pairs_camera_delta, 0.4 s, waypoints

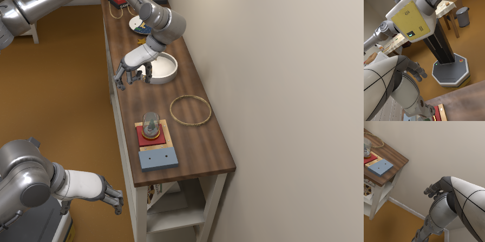R -217 199 874, -8 68 73, 98 -8 19, 104, tips 9 -10 133, 25 112 135, 7 113 135, -11 113 131. L -155 -130 1204, -8 68 73, 91 -26 34, 70, tips 12 -8 134, 26 -94 136, 7 -93 135, -11 -43 71. Camera 995, 8 -68 -73

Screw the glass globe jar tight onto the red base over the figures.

done
